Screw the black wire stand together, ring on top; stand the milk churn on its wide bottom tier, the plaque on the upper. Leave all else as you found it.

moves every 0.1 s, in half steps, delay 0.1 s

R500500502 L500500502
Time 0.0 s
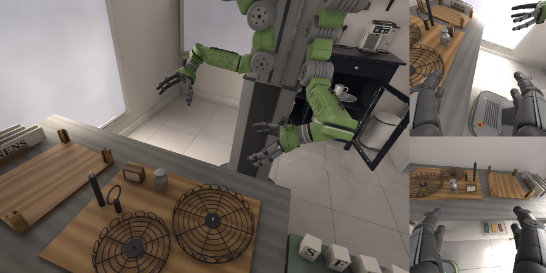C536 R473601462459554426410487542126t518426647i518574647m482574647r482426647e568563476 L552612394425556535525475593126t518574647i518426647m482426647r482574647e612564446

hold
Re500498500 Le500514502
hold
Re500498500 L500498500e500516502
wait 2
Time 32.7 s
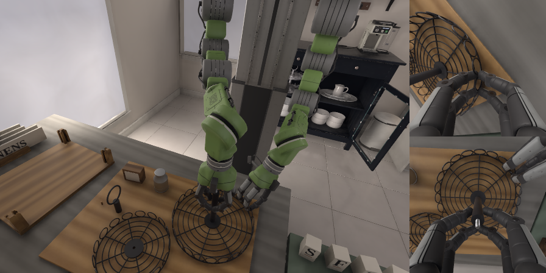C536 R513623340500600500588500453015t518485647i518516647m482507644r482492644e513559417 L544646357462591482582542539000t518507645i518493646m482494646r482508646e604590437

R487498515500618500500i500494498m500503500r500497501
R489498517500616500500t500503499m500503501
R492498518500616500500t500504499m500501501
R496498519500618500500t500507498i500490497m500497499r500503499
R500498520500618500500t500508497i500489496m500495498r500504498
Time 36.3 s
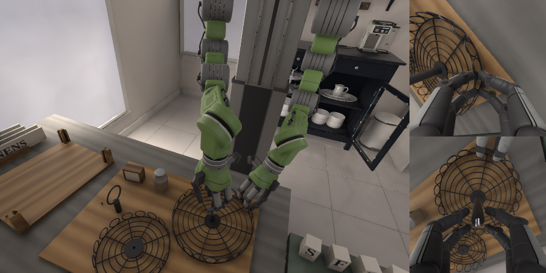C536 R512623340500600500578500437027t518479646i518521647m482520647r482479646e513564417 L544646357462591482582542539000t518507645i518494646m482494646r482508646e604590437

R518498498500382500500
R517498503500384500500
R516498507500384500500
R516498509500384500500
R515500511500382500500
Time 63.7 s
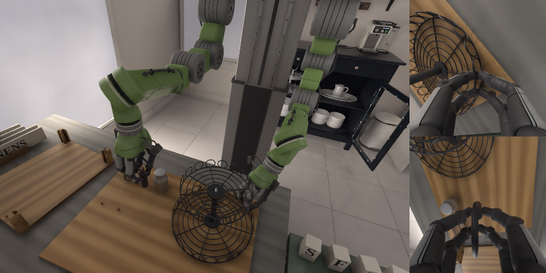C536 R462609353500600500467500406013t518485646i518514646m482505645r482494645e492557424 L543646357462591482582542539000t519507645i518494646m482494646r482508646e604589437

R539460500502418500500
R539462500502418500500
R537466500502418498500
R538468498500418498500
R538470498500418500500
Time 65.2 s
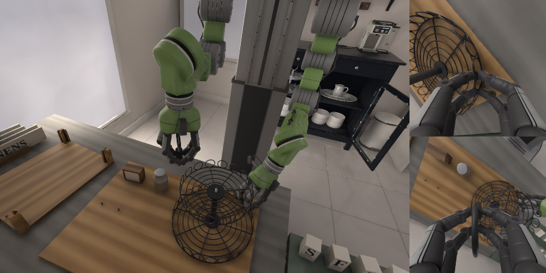C536 R492591351500600500592500539013t518485646i518514646m482505645r482494645e505549424 L544646357462591482582542539000t519507645i518494646m482494646r482508646e604589437

R539496500500418498500e514502497
R537500500500418498500e514496499 Le500502500
R537502500500418500500e514498499
R537504500500418500500e516504499
R537504500500416500500e516506499
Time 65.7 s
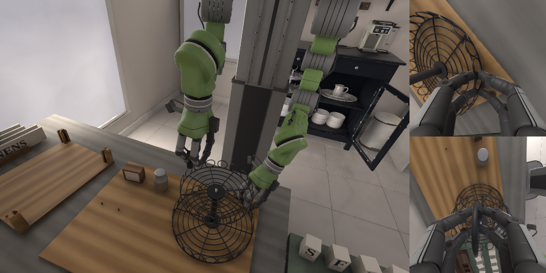C536 R502592350500600500539500592013t518485646i518514646m482505645r482494645e509549424 L544646357462591482582542539000t519507645i518494646m482494646r482508646e604590437

R537506500500416500500
R537508500500416500500e516510497
R536508498498418498500e514508499
R537508500498418498500e513516495 Le500494500
R533512501500426500500
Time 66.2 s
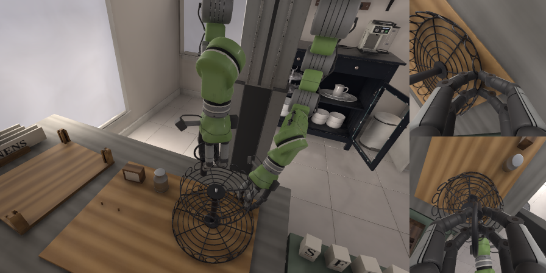C536 R512594349500600500464500593013t518485646i518514646m482505645r482494645e513553424 L544646357462591482582542539000t519507645i518494646m482494646r482508646e604590437

R527516500500440500500
R518518500500458500500
R509514502500478500500
R503508503t500514494i500479491m500480489r500519490
R501504504t500509496i500487495m500487494r500512494
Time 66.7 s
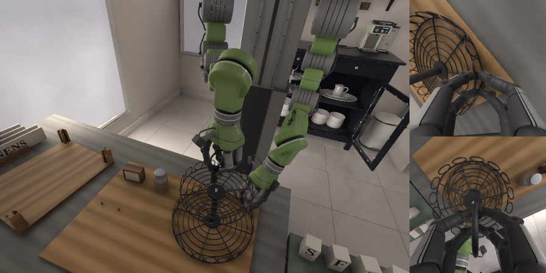C536 R516598349500600501435499576013t518485646i518514646m482505645r482494645e515557423 L544646357462591482582542539000t519507645i518494646m482494646r482508646e604589437

Rt500507497i500489496m500490495r500510496 Lt499488495i501525485m501524485r501480491
hold
hold
Ri500489496
hold
R497498503
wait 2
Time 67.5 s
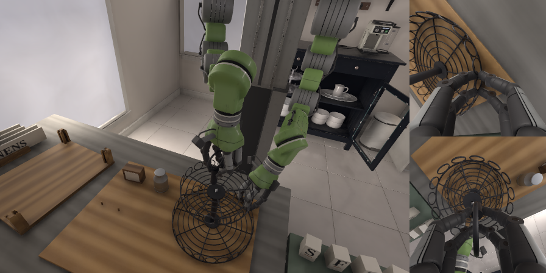C536 R516599349500600501436499576014t518484646i518514646m482505646r482494646e515557423 L544646357462591482582542539000t518508645i518494646m482494646r482508646e604589437

hold
R502500502
R504502501
R504504499498498498500
R505504497
R505506497
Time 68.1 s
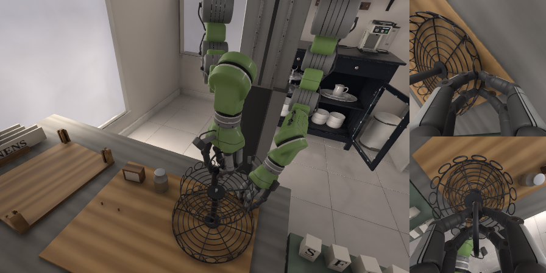C536 R517600348500600500435501576014t518484646i518514646m482505646r482494646e515558423 L544646357462591482582542539000t518508645i518494646m482494646r482508646e604589437

R505504497
R505506497
R505506497500500498500
R504506499
R500508502
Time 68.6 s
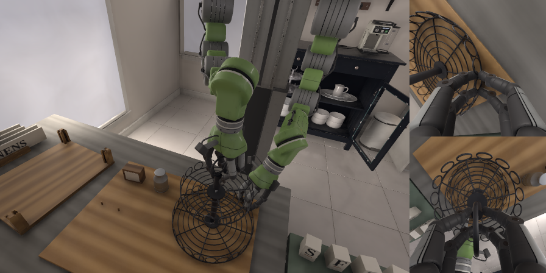C536 R518602347501600500435501576014t518484646i518514646m482505646r482494646e515558422 L544646357462591482582542539000t518508645i518494646m482494646r482508646e604589437

R501510504
R501508504
R501506504
R498504502
R498502502
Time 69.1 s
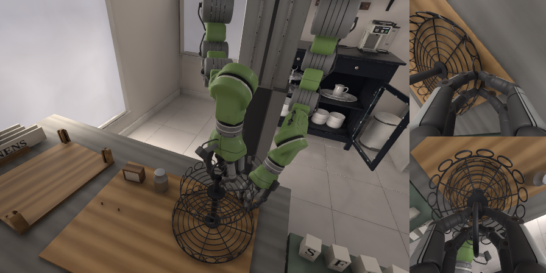C536 R518604347501600500435501576014t518484646i518514646m482505646r482494646e515560422 L544646357462591482582542539000t518508646i518494646m482494646r482508646e604589437

hold
hold
R503500497500546500500
R506500491500592500500
R505500487500610500500t500509497i500487495m500488494r500512494
R503500487500610500500t500510496i500485494m500486493r500514493
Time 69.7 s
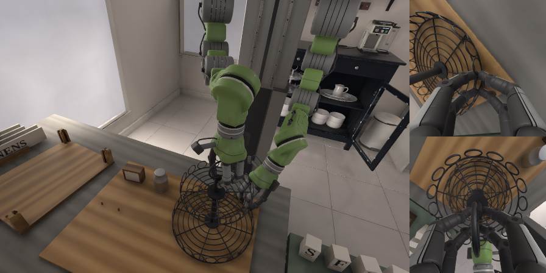C536 R519604345501600499482501598014t518484646i518514646m482505646r482494646e516557421 L544646357462591482582542539000t518508646i518494646m482494646r482508646e604589437

R499498486500610500500t500512495i500482492m500483491r500517491
R495500487498610500500t500514495i500480491m500481490r500519490
R491498488498610500500t500516493i500477489m500479488r500521488
R490498490500610500500t500517493i500475488m500476486r500523487
R486500493500612500500
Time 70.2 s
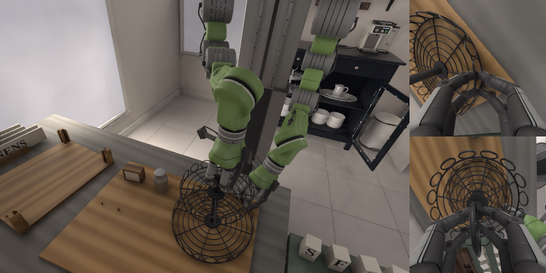C536 R518604341500600499575501567013t518485646i518514646m482504646r482494645e516550418 L544646357462591482582542539000t518508646i518494646m482494646r482508646e604589437

R485498495498612500500e494490493
R483498497498610500500e493498495
R482498500500610500500e492506493 Le500498500
R482500504500610500500e493502495
R483500508500610500500e494502501
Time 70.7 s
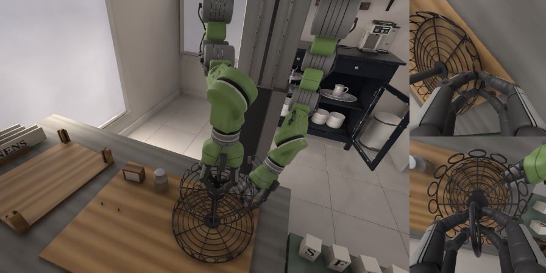C536 R514604340499600500596501471013t518485646i518514646m482504645r482494645e514549417 L544646357462591482582542539000t518508646i518494646m482494646r482508646e604589437

R484498512498610500500e493500504
R487500515498612500500e493506504
R489500517500612500500e495500507 Le500502500
R494500518500610500500e495502507
R496500519500610500500e498504511
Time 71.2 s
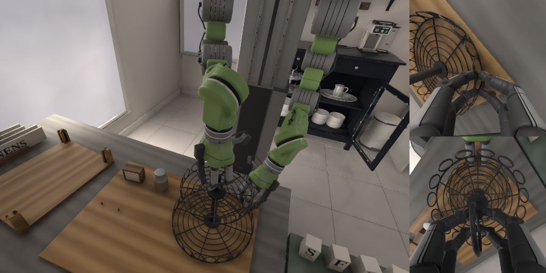C536 R511605343499600501525501403013t518485646i518514646m482504645r482494645e513549419 L544646357462591482582542539000t518508646i518494646m482494646r482508646e604589437

R498498519500610500500e498506509
R502500518500612500500e500500510 Le500502500
R506500517500612500500i499475488e501504512
R510498516500612500500t501517492i499475488e502500510
R512500516500610500500i499475488e504500509 Le500498500
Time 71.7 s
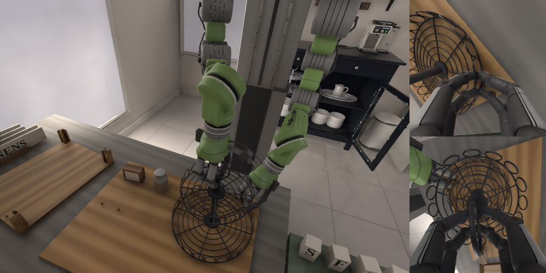C536 R512604347500600501430501429013t518485646i518514646m482504645r482494645e513550423 L544646357462591482582542539000t518508646i518494646m482494646r482508646e604589437

R515500511500610500500i498475488e506504507
R516500509500610500500i498475488e505504503
R517498505500612500500i498475488e506494501 Le500502500
R517500503500604500500i498475488e506496499
R511500502500566500500i498475488e503502497
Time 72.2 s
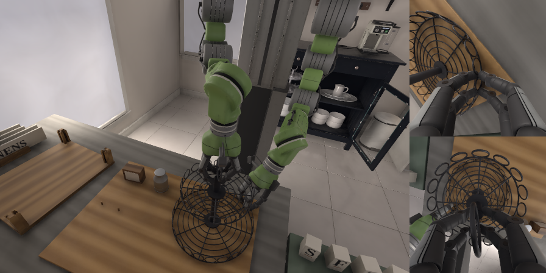C536 R516605348501600500402501520013t518485646i518514646m482504645r482494645e514550425 L544646357462591482582542539000t518508646i518494646m482494646r482508646e604590437

Ri498475488
R500498502500504500500i498475488
Ri498475488
Ri498475488
Rt500513495i499481492m500482491r500518491
R498496502t500504498i499493497m500494497r500506497
R498490502t500499500i500501500m500501500r500499500
R498470498t500499500i500501500m500501500r500499500
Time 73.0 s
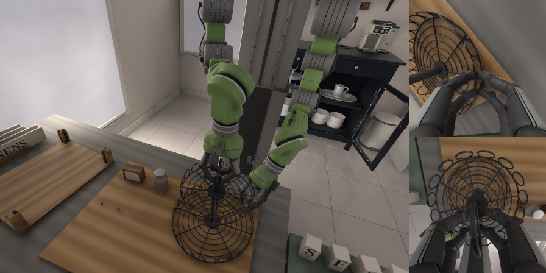C536 R516604348501600501405501531015t518484646i518515647m482505646r482493646e514550425 L544646357462591482582542539000t518508646i518494646m482494646r482508646e604590437

R498448492498500502500t500499500i500501500m500501500r500499500
R498436490t500498500i500502500m500502500r500498500 Lt501487494i500524486r500480490
R498434490t500494500i500505500m500508500r500492500e500470482
R496432491t500492500i500507500m500516499r500486500e497472478 Le500498500
R496438491500492500500m500517499r500487501
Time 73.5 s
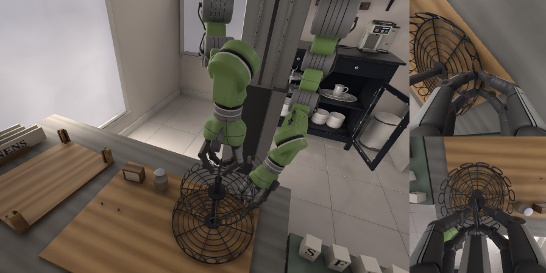C536 R516590345500600500405500531023t518479646i518519647m482512647r482488646e514542421 L544646357462591482582542539000t519507645i518493646m482494646r482508646e604590437

R497458495500452500500t500499501m500511500
R498486502500410500500m500503501
R501496504500390500500t500501500r500498500
R501498504500384500500
R500500502500384500500m500499500
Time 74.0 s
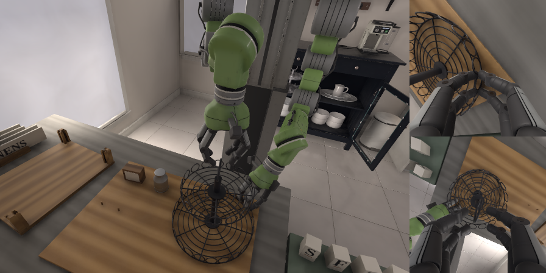C536 R515583344500600500406500466031t518477647i518523647m482524647r482477647e514541419 L544646357462591482582542539000t519507645i518493646m482494646r482508646e604590437

R498502502500384500500e499510494
R498500502500384500500
R499500504500384500500e500500498 Le500502500
R501498504500384500500e500498498
R501498504500384500500e499498496
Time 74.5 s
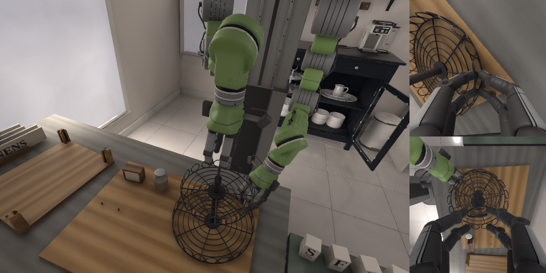C536 R515584344500600500485500401031t518476646i518523647m482524647r482477647e514543418 L544646357462591482582542539000t519507645i518493646m482494646r482508646e604590437

R499498504500384500500e499498496
R498498502500384500500e499498496
R498500502500384500500e499500496
R501500504500384500500e499500496
R501498504500384500500e500498498
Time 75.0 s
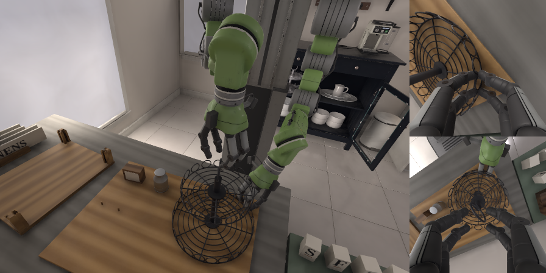C536 R515584344500600500580500440031t518476646i518523647m482524647r482477647e514543418 L544646357462591482582542539000t519507645i518493646m482494646r482508646e604590437

R501498504500384500500e500498498
R498498502500384500500e499500496
R498498502500384500500e499502496
R498498502498384500500e500502498
R501498504498384500500e500500498 Lt499488494i501525485
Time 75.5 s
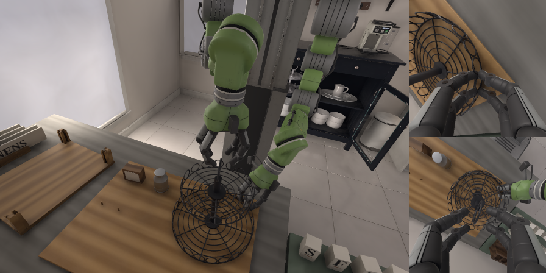C536 R515584344500600500591500541031t518476646i518523647m482524647r482477647e514543418 L544646357462591482582542539000t519507645i518493646m482494646r482508646e604590437

R501498504500384500500e500500498
R501498504500382500500e499498496
R499498504500382500500e499498496
R499498504500384500500e500498498
R498500502500384500500
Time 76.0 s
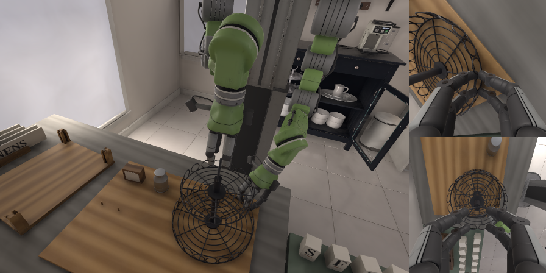C536 R515584344500600500506500600031t518476646i518523647m482524647r482477647e514543418 L544646357462591482582542539000t519507645i518493646m482494646r482508646e604590437

R500498502498384500500
R501498504498384498500
R501500504500392500500
R499512504500432500500
R500522502500476500500
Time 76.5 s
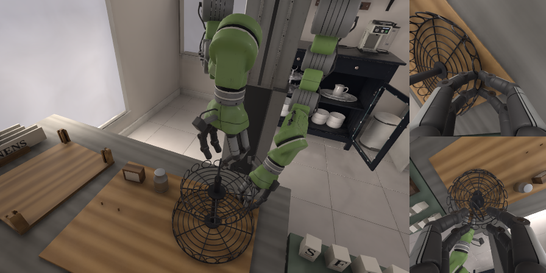C536 R515584344500600500419500558031t518476646i518523647m482524647r482477647e514548417 L544646357462591482582542539000t519507645i518493646m482494646r482508646e604590437

R500524502
R500516502
R499508504
hold
hold
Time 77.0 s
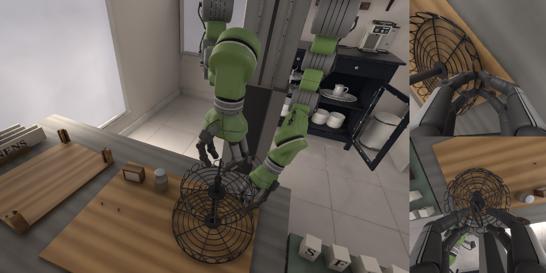C536 R515589344500600500416500555031t518476646i518523647m482524647r482477647e514551417 L544646357462591482582542539000t519507645i518493646m482494646r482508646e604590437

hold
R500496502500546500500t500502500i500497500m500496500r500503500
R500496502500594500500t500508500i500491500m500491500r500508500
R501498504500616500500t500511500i500489500m500488500r500511500
R501498504500616500500t500503498i500495498m500494497r500504498
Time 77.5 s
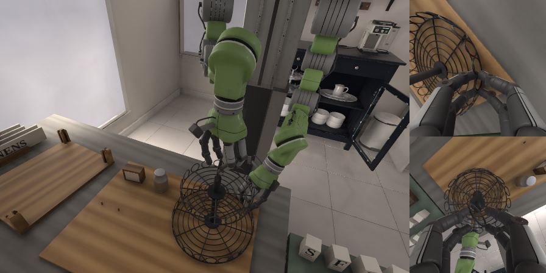C536 R515588344500600500458500591020t518480647i518517647m482520648r482483647e514548418 L544646357462591482582542539000t519507645i518493646m482494646r482508646e604590437

R499500504500616500500t500508496i500489494m500486493r500511495
R498500502500618500500t500512493i500482490m500479489r500518490
R498498502500618500500t500514494i500483491r500518491
R498496502500616500500t500514495i500486494m500484494r500514494e500486502
R499498504500616500500i500489496r500513495e500500498
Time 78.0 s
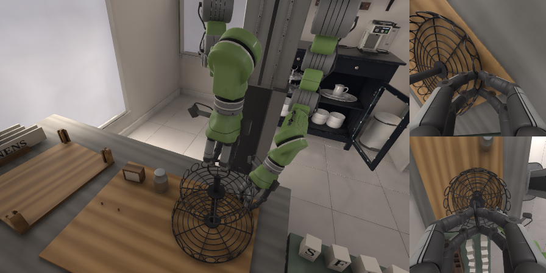C536 R515589344500600500560500580000t518488643i518504641m482508642r482494641e514542420 L544646357462591482582542539000t519507645i518494646m482493646r482507646e604590437

R499498504500616500500e499502496
R499498504500618502500i500487494e499500496
R499500504500618502500i500487493e501500496
R501500504500618500500e500500498
R501500504500616498500m500487494e499500496
